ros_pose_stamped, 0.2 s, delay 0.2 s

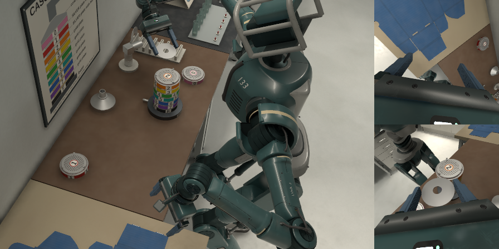R 371 -293 977, -48 70 -53, 82 57 1, 78. L 335 447 1014, 36 -8 -93, 45 -86 25, 110. Base. Camera 344 1127 2141, -4 -67 -74, -100 -3 9
right_pose: {position: {x: 0.3710, y: -0.2926, z: 0.9770}, orientation: {x: -0.405, y: -0.775, z: -0.228, w: 0.429}}
right_gripper: {position: 0.0784}
left_pose: {position: {x: 0.3347, y: 0.4470, z: 1.0135}, orientation: {x: 0.949, y: 0.252, z: 0.169, w: 0.086}}
left_gripper: {position: 0.1100}
base: {forward: 0.0000, left: 0.0000, turn_left: 0.000}

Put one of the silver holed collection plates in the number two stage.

right_pose: {position: {x: 0.3665, y: -0.2549, z: 0.9731}, orientation: {x: -0.415, y: -0.726, z: -0.273, w: 0.476}}
right_gripper: {position: 0.0720}
left_pose: {position: {x: 0.3345, y: 0.4469, z: 1.0135}, orientation: {x: 0.949, y: 0.252, z: 0.169, w: 0.086}}
